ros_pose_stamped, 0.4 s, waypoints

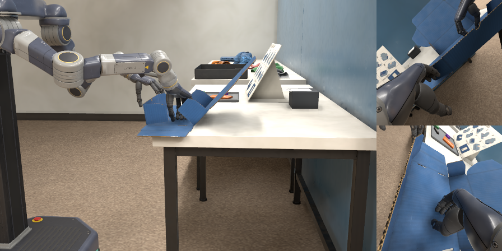R 631 -43 797, 0 -1 -100, 43 90 0, 19, tips 17 28 124, 21 62 124, 4 64 125, -13 66 121, -28 69 109. L 484 195 817, 24 -5 -97, -95 19 -24, 82, tips 15 1 125, 21 -96 125, 4 -96 126, -12 -96 122, -28 -96 106. Base. Camera 853 -1531 1090, -12 97 -21, 99 12 -1
right_pose: {position: {x: 0.6308, y: -0.0429, z: 0.7967}, orientation: {x: 0.219, y: 0.976, z: -0.003, w: 0.001}}
right_gripper: {position: 0.0193}
right_thumb: {thumb_x: 0.0165, thumb_y: 0.0283, thumb_z: 0.1236}
right_index: {index_x: 0.0206, index_y: 0.0616, index_z: 0.1243}
right_middle: {middle_x: 0.0041, middle_y: 0.0636, middle_z: 0.1246}
right_ring: {ring_x: -0.0126, ring_y: 0.0661, ring_z: 0.1212}
right_little: {little_x: -0.0278, little_y: 0.0689, little_z: 0.1094}
left_pose: {position: {x: 0.4843, y: 0.1951, z: 0.8168}, orientation: {x: -0.629, y: 0.768, z: -0.094, w: 0.078}}
left_gripper: {position: 0.0819}
left_thumb: {thumb_x: 0.0151, thumb_y: 0.0011, thumb_z: 0.1249}
left_index: {index_x: 0.0208, index_y: -0.0955, index_z: 0.1254}
left_middle: {middle_x: 0.0041, middle_y: -0.0960, middle_z: 0.1255}
left_ring: {ring_x: -0.0120, ring_y: -0.0958, ring_z: 0.1217}
left_little: {little_x: -0.0277, little_y: -0.0965, little_z: 0.1064}
base: {forward: 0.0000, left: 0.0000, turn_left: 0.000}

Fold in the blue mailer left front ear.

right_pose: {position: {x: 0.6301, y: -0.0428, z: 0.7836}, orientation: {x: 0.219, y: 0.976, z: 0.000, w: 0.001}}
right_gripper: {position: 0.0189}
right_thumb: {thumb_x: 0.0148, thumb_y: 0.0310, thumb_z: 0.1235}
right_index: {index_x: 0.0207, index_y: 0.0638, index_z: 0.1249}
right_middle: {middle_x: 0.0040, middle_y: 0.0652, middle_z: 0.1253}
right_little: {little_x: -0.0278, little_y: 0.0686, little_z: 0.1095}
left_pose: {position: {x: 0.5328, y: 0.1774, z: 0.8255}, orientation: {x: -0.630, y: 0.767, z: -0.096, w: 0.079}}
left_gripper: {position: 0.0676}
left_thumb: {thumb_x: 0.0153, thumb_y: -0.0121, thumb_z: 0.1252}
left_index: {index_x: 0.0207, index_y: -0.0868, index_z: 0.1259}
left_middle: {middle_x: 0.0041, middle_y: -0.0904, middle_z: 0.1251}
left_ring: {ring_x: -0.0121, ring_y: -0.0891, ring_z: 0.1217}
left_little: {little_x: -0.0277, little_y: -0.0923, little_z: 0.1082}
base: {forward: 0.0000, left: -0.0001, turn_left: 0.000}
